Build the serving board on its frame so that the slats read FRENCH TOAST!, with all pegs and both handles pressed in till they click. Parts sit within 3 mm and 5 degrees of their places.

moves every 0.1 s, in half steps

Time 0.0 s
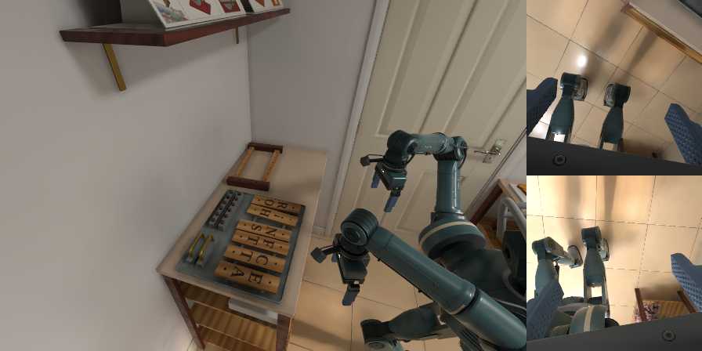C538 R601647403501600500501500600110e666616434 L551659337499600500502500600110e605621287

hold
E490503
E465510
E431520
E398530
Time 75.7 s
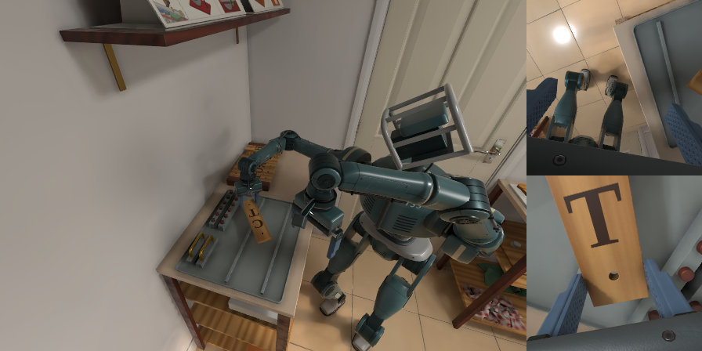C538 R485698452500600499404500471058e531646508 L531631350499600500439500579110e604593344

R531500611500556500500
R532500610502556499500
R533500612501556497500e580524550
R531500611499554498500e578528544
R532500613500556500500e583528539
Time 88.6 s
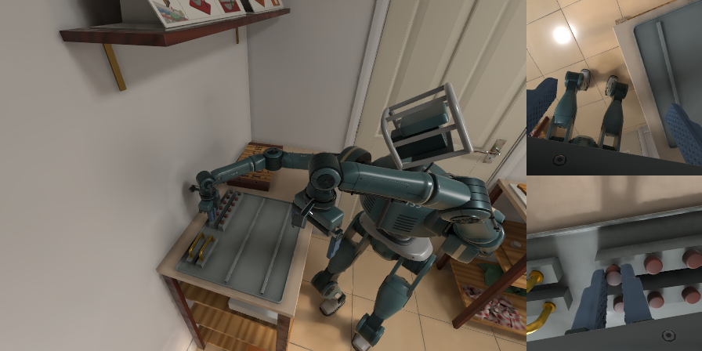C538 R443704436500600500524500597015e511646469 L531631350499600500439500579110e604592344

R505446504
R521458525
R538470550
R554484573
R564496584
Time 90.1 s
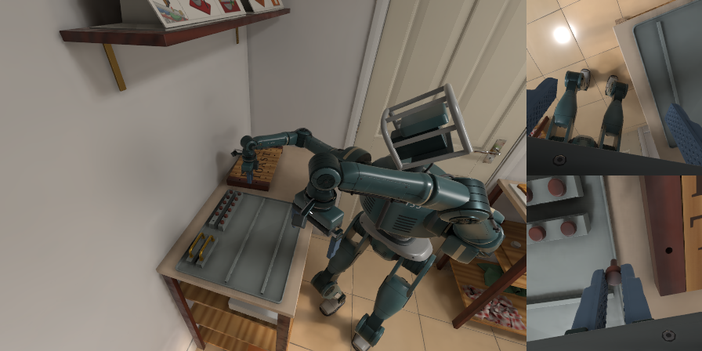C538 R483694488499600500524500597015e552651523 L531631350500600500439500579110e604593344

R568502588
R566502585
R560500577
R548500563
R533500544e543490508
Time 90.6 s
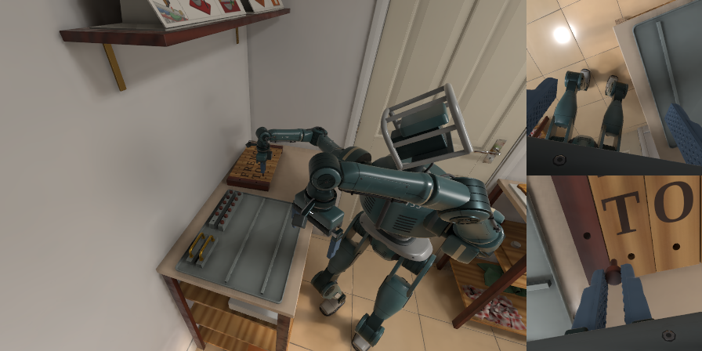C538 R501694511499600500524500597015e573653530 L531631350499600500439500579110e604593344

R521500525e528484505
R508500511
hold
R500500500
hold
R500502500
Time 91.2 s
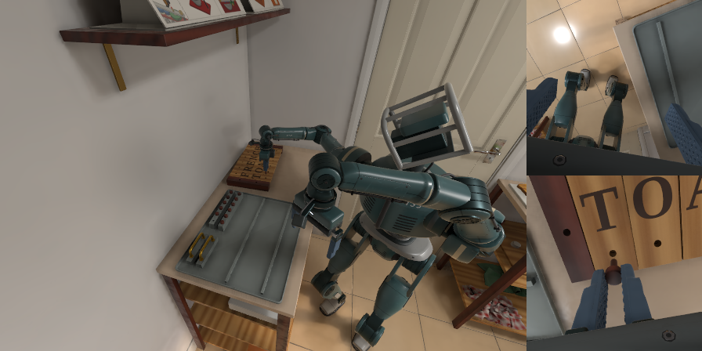C538 R504695515500600500524500597015e577651530 L531631350499600500439500579110e604592343

R499514498
R499528498502500499500
R499532498
R500528500
R498522501
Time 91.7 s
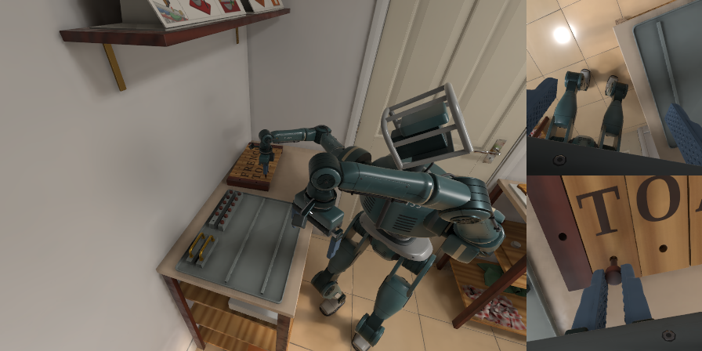C538 R504700514500600501524499597015e577651530 L531631350499600500439500579110e604592343

R499516503
R500514500
R500516500
R500516500
R500516500
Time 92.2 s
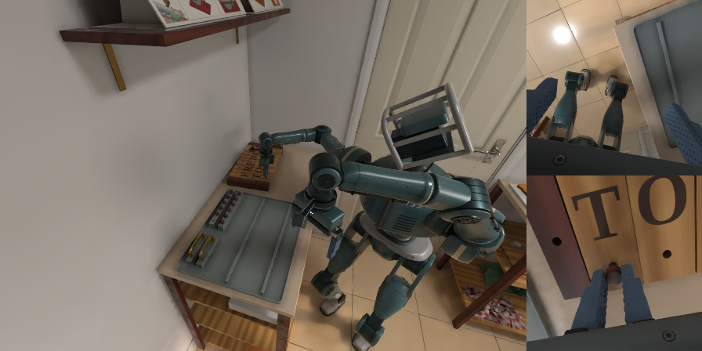C538 R504704515500600501524499597016e577651530 L531631349499600500439500579110e604592343

R500512500
hold
hold
R500504500499500498510
R500504500499500498509
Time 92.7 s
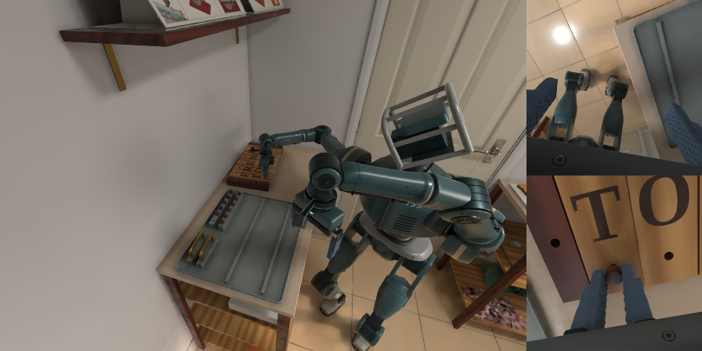C538 R504706515500600501524499597021e577651530 L531631349499600500439500579110e604592343

hold
hold
R500492500
R500480500e500506500
R500478500500500500495
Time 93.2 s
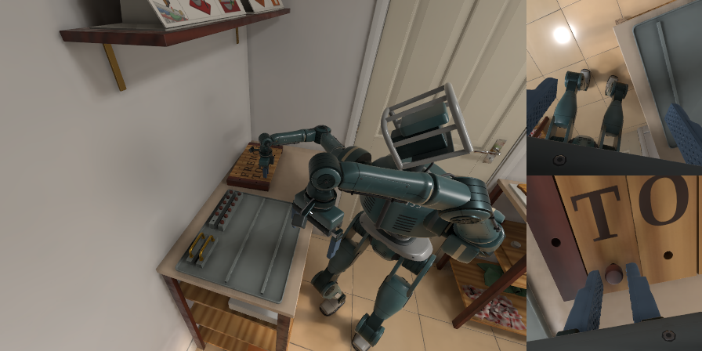C538 R504704515501600501524499597025e577651530 L531631350499600500439500579110e604592344

R498486501498500501500
hold
hold
hold
R500500500500500500487
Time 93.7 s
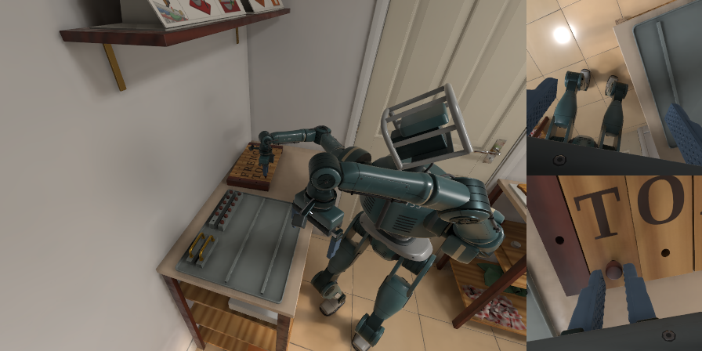C538 R503702515500600500524500597020e577652530 L531631350499600500439500579110e604593344

hold
hold
hold
R500506500
R500516500
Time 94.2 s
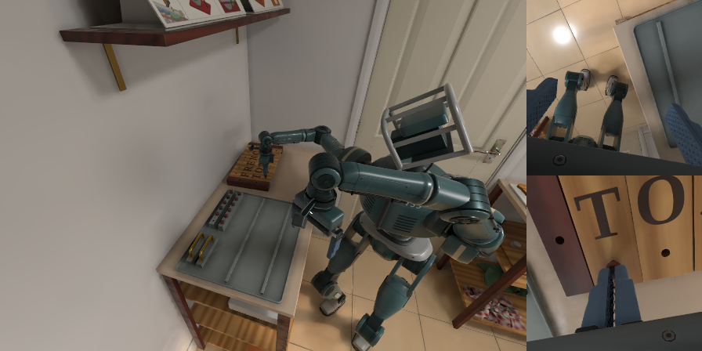C538 R503702515500600500524500597004e577652530 L531631350499600500439500579110e604593344

R500524500
R500528500
R501534502
R501538502
R503532501
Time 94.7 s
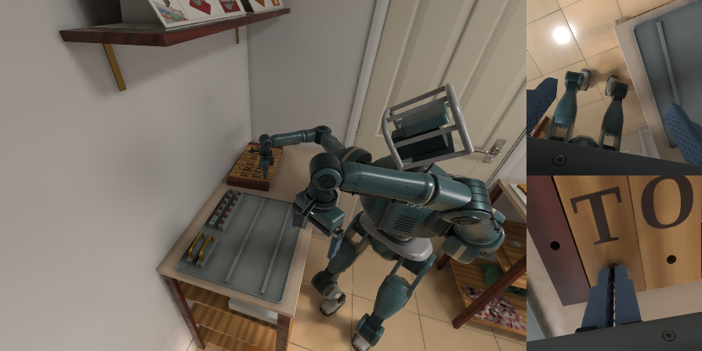C538 R503707515499600500524500597004e577651530 L532631349499600500439499579110e604592344

hold
hold
hold
hold
R503506501
R498480496500500496525e493500499
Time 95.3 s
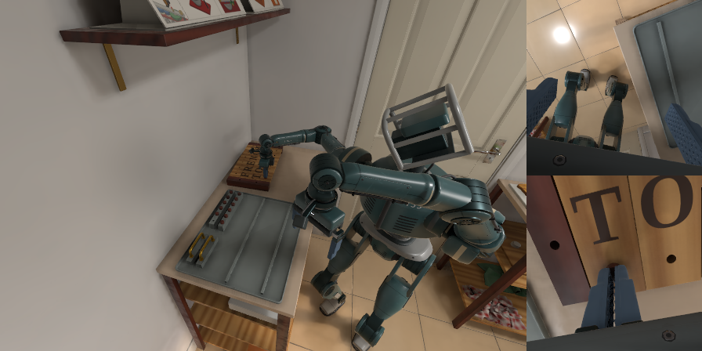C538 R503707515499600500524500597004e577651530 L531631349499600500439500579110e604593344

R479470466e470500496
R458470432e442496490
R446486409e425490484
R440498403500500500500e417490477
R437500397e413492470
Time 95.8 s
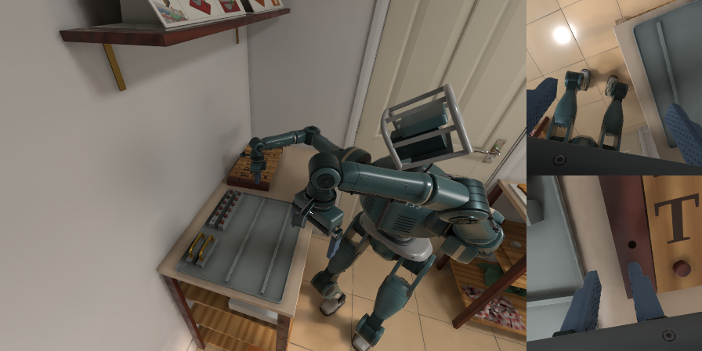C538 R493702498501600500524500597029e562650527 L531631350499600500439500579110e604593344

R437500397e408492461
R437498397e409490454
R437500400
R437500400
R439500401
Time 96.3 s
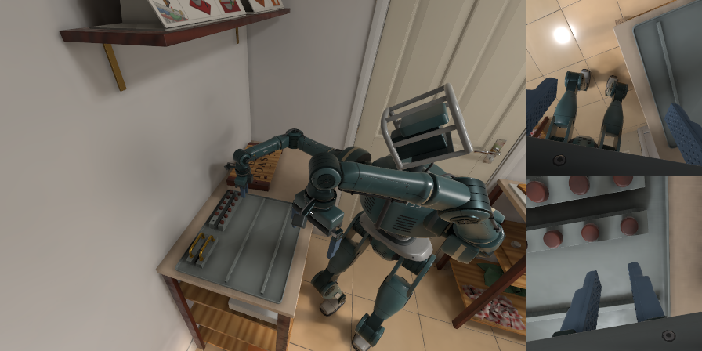C538 R475702469501600500524499597029e539647514 L531631350499600500439500579110e604592344

R440500398
R439500401
R438500399
R440500403
R447500411e450492411
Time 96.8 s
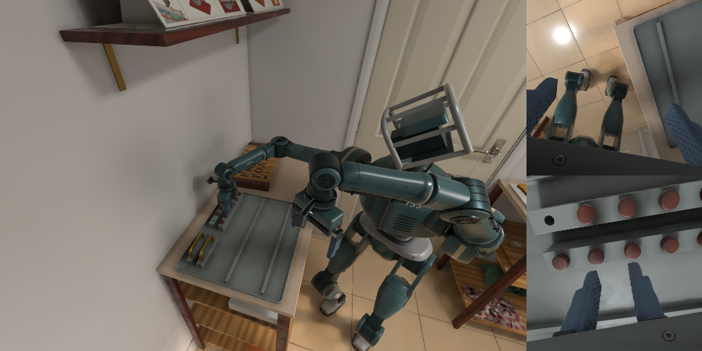C538 R460702443501600500524499597029e520646492 L531631350499600500439500579110e604592344

R454500425e464490422
R467500447
R480500468
R491498487
R497500495
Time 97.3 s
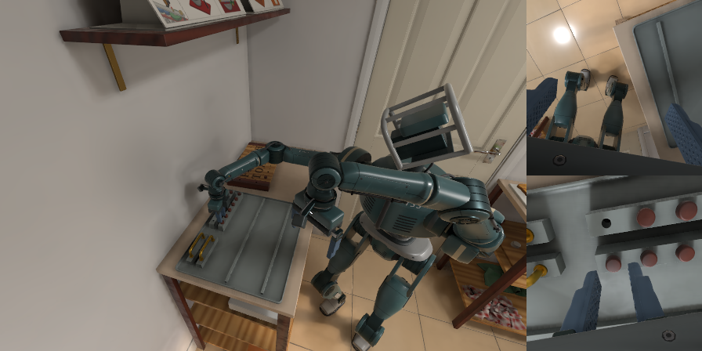C538 R454702433501600500524500597029e513645478 L531631350499600500439500579110e604592344

hold
hold
R498510501
R498518501498500501500
R500524500
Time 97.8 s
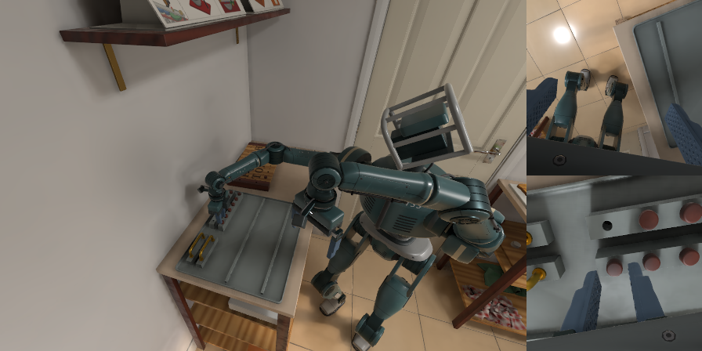C538 R454704433500600500524500597029e513645478 L531631350499600500439500579110e604592344

R500526500
R500524500
R500518500
hold
R500502500
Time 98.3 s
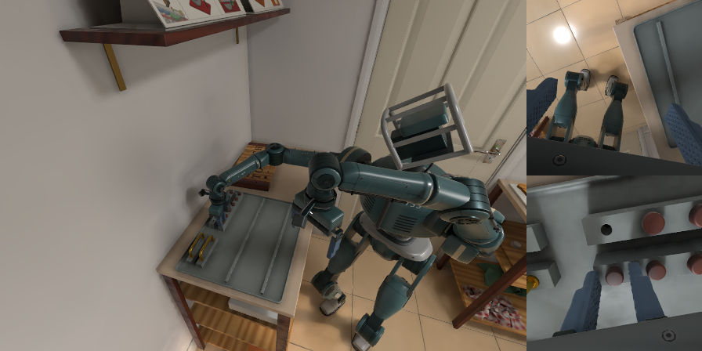C538 R454709433500600499524500597029e513647478 L531631350499600500439500579110e604592344

R500500500500500500471
hold
hold
hold
hold
hold
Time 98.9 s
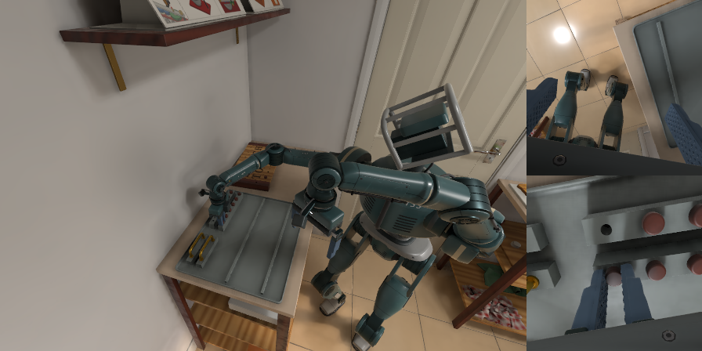C538 R454709433500600499524500597015e513647478 L531631350499600500439500579110e604592344

R500478500
R500458500
R500444500
R503448505
R515458528500502500500
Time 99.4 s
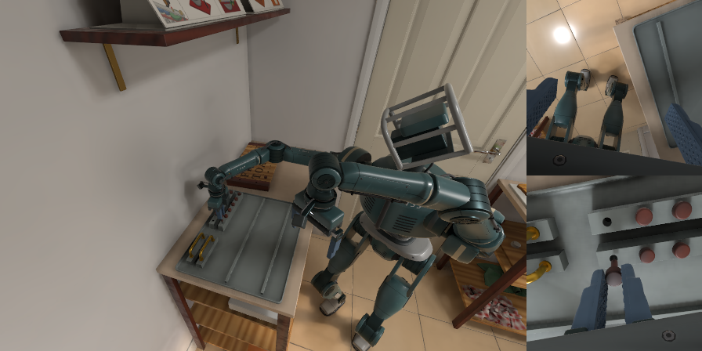C538 R454699433500600499524501597016e513644479 L531631349499600500439500579110e604592344

R531474556
R544488581500504500500
R550496591500504500500
R552500595500506500500
R555500597
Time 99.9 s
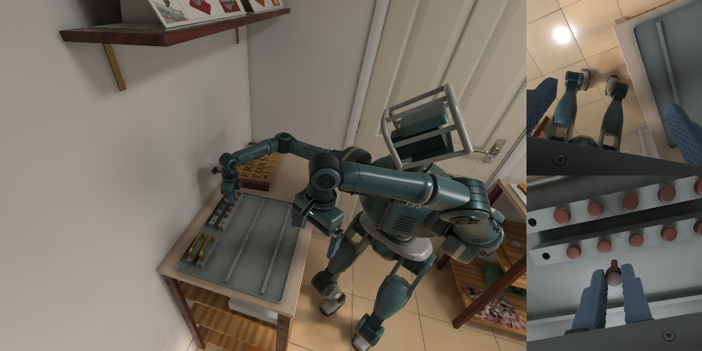C538 R466695455499600499528501596016e524645499 L531631350499600500439500579110e604593344

R554500596501504497500
R554502596501506497500
R553502597
R553502597500504500500
R553500597500506500500e577518549
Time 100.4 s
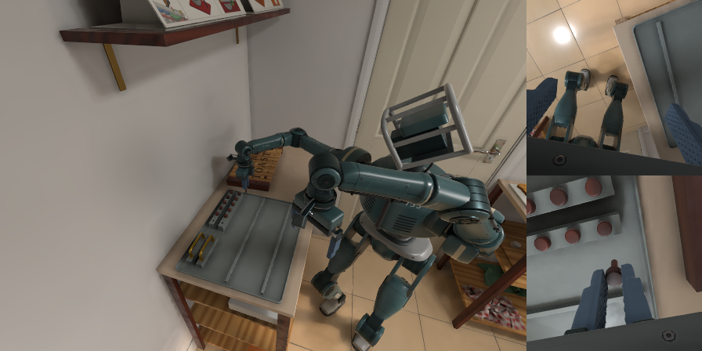C538 R480695480499600499532501595016e543647517 L531631350499600500439500579110e604593344

R554502596502506499500e576522543
R554502596501504497500
R554502596499504498500
R553500597500506500500
R553500598502506499500e576516522
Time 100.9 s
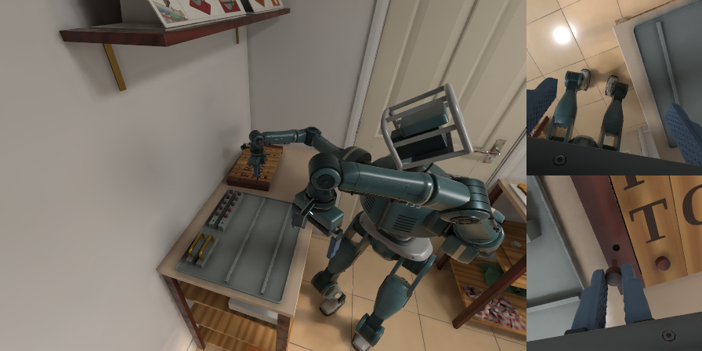C538 R494695506500600499537501593016e563652527 L531631350499600500439500579110e604592344

R553500594502504499500e571504518
R552502592500504500500e565490515
R545500583500504500500
R537500569500504500500
R527500549
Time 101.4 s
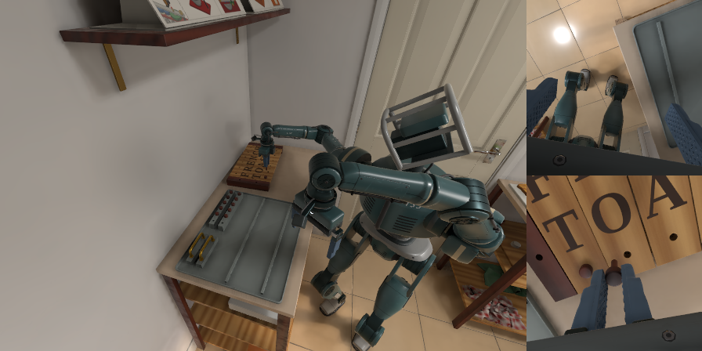C538 R505695525500600499540501592016e579651530 L531631350499600500439500579110e604593344

R515500528502502499500
R507500512
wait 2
R500500500
R500502500
R502512499
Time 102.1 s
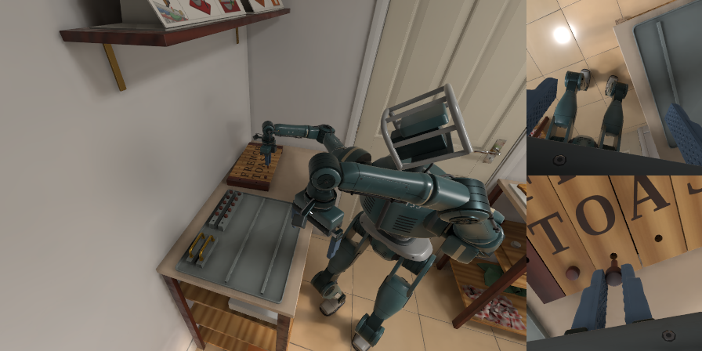C538 R507696529500600500540500592016e581651531 L531631350499600500439500579110e604593344

R502522499
R501526497498500501500
R499526498e502514499
R500522500
R499518503
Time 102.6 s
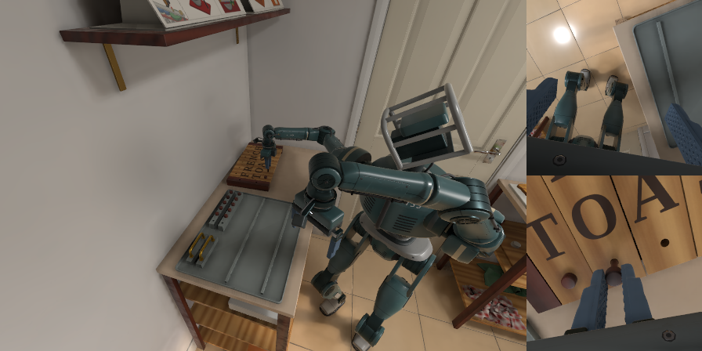C538 R507702529500600499540501592016e582653531 L531631350499600500439500579110e604592344

R501516502
R500516500
R500516500
R500516500
R500512500
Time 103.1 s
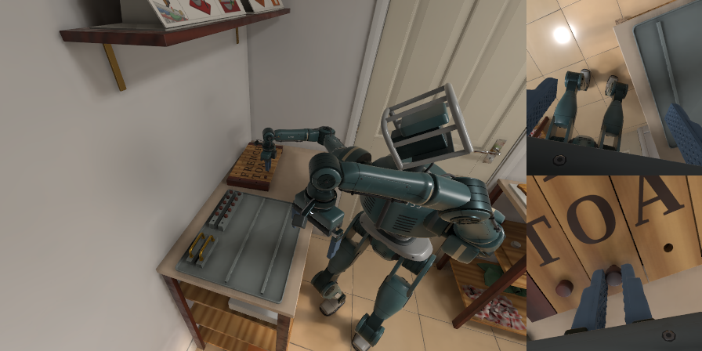C538 R507705529499600499540501592016e582653531 L531631349499600500439500579110e604592344

hold
hold
R500506500499500498510
R500506500499500498509
R500504500500500500500
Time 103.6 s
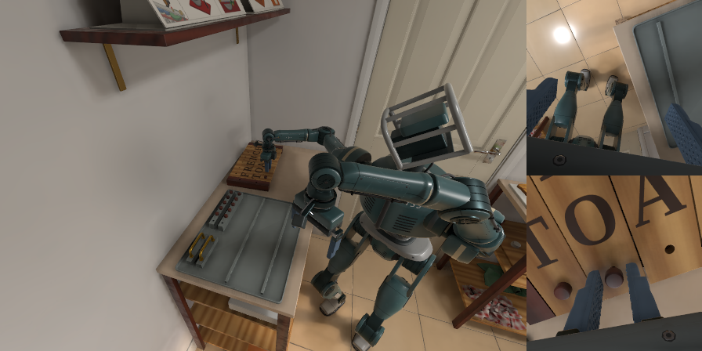C538 R507706529500600499540501592025e582653531 L531631350499600500439500579110e604592344

hold
R500496500
R500486500
R500476500500500500495
R500480500
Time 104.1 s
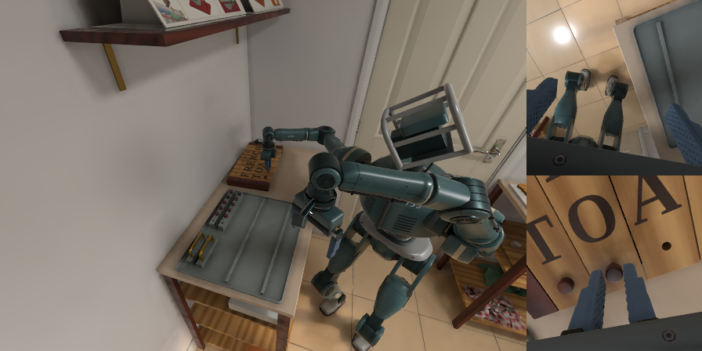C538 R507703529499600499540501591020e582652531 L531631350499600500439500579110e604592344

R500490500
hold
hold
R500500500502500499488
hold
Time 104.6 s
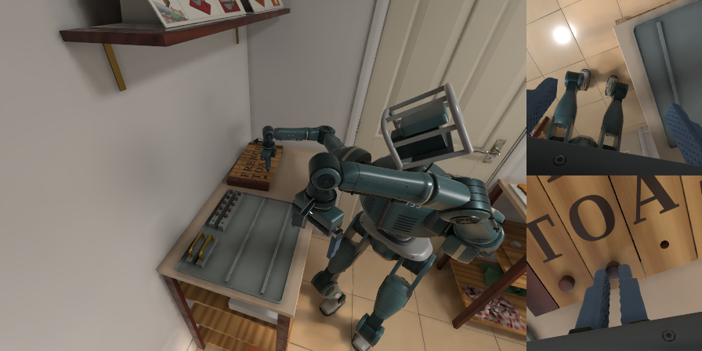C538 R507702529500600500540500592007e582652531 L531631350499600500439500579110e604592344

R500500500500500500500
hold
R500502500
R500512500
R500522500
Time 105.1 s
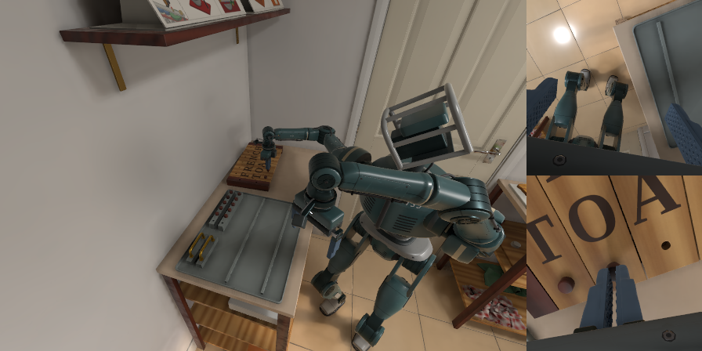C538 R507703529500600500540500591006e582652531 L531631350499600500439500579110e604592344

R500526500e497510499
R500532500e497512499
R501536502
R501536502
R501534502
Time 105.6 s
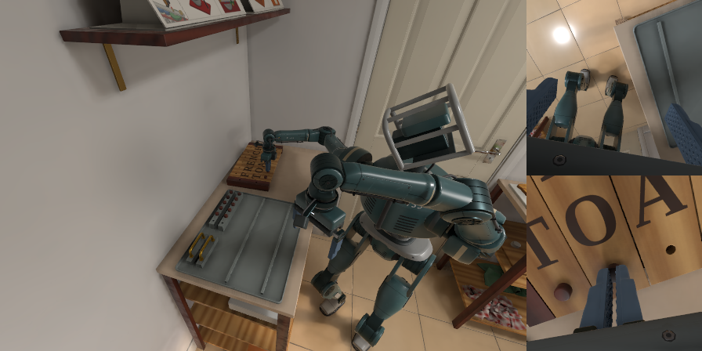C538 R507707529498600500540501591006e582653531 L532631349499600500439499579110e604592344

hold
hold
hold
R501506502
R498482496498500496523
R477470469499498498500e474496498
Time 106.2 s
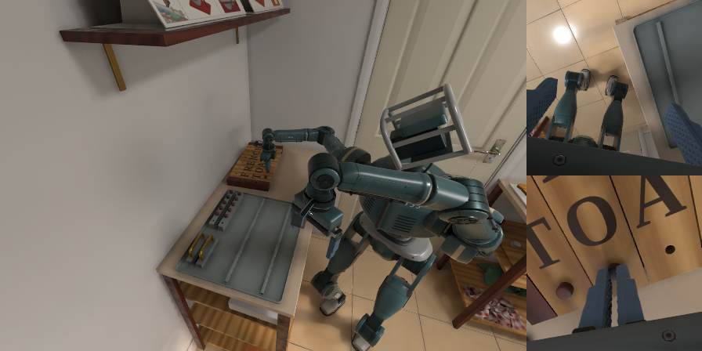C538 R506705529500600500541500591012e582653531 L531631350500600500439500579110e604593344

R457470437500496500500e447498495
R439486417500494500500e436496491
R433498411500494500500e424490486
R432500409e419492480
R434498408500496500500e416490475
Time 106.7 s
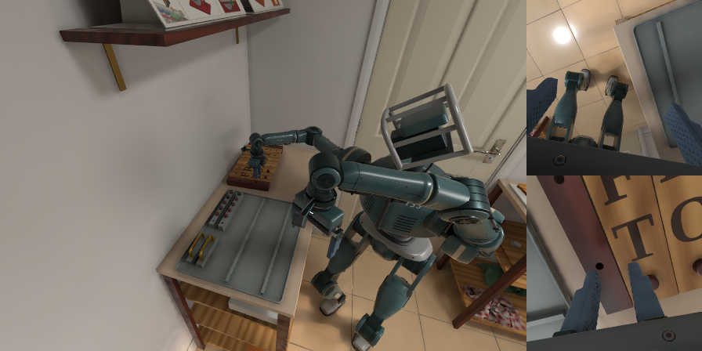C538 R492702509500600500537500593029e565651528 L531631350499600500439500579110e604593344

R432498409500494500500e418488470
R432500409500494500500e415490462
R434500408500494500500
R434500408499494503500
R433500407499494503500
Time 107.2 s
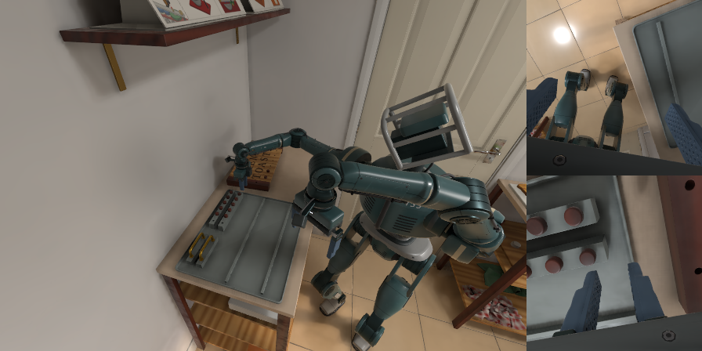C538 R475702485500600500532500595029e543648517 L531631350499600500439500579110e604592344

R432500409500494500500
R432498409500494500500
R432500409
R434500408499496503500
R435498410499494503500
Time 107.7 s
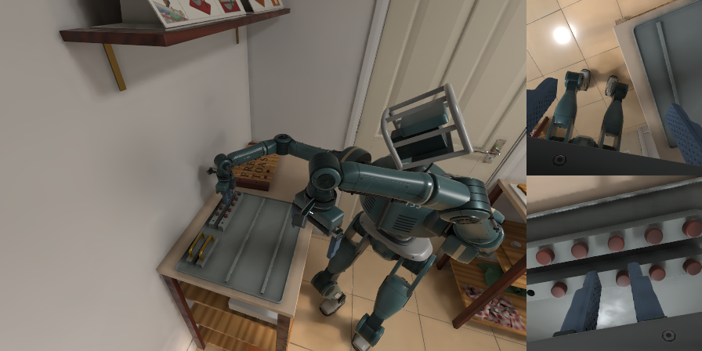C538 R456702459500600500527500596029e523646498 L531631350499600500439500579110e604592344

R444498421500494500500e450490411
R452500433500496500500
R465498453
R478500473
R489500488
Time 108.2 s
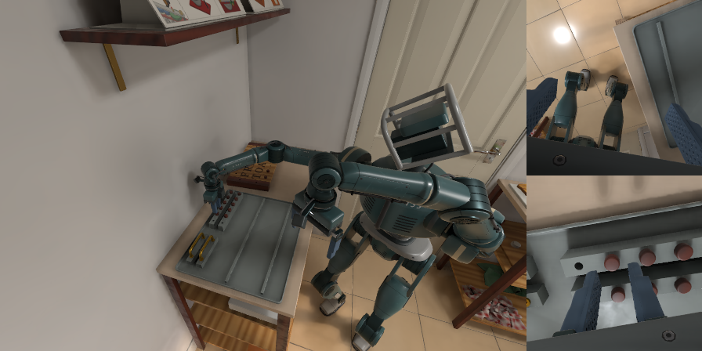C538 R446702446500600500525500597029e514645480 L531631350499600500439500579110e604592344

R497500495500498500500
R500500500
hold
R501502502
R501510502
R499520503501500502500
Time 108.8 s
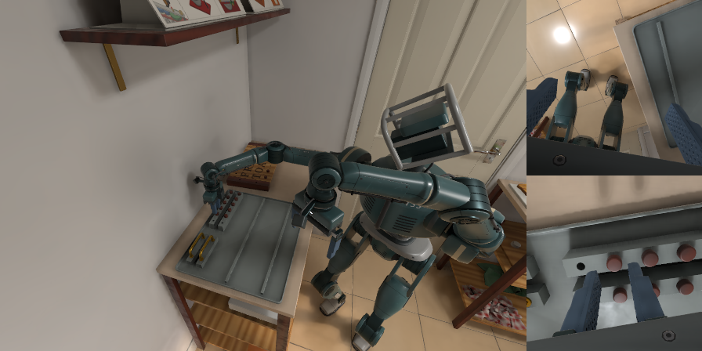C538 R446702446500600500524500597029e513645479 L531631350499600500439500579110e604593344

R498526501
R498526501
R500522500
R500518500
R500510500
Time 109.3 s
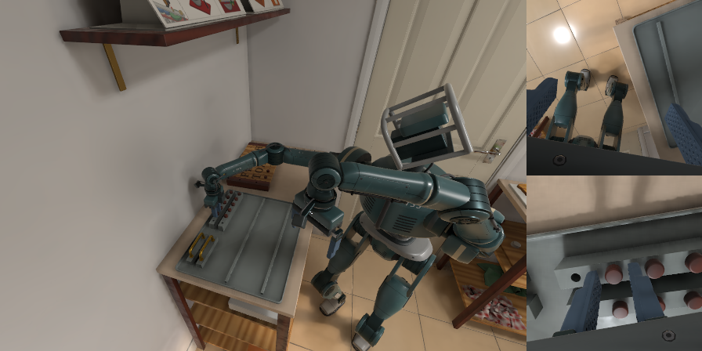C538 R446708446500600500524500597029e513647479 L531631350499600500439500579110e604593344

hold
hold
R500500500500500500471
hold
hold
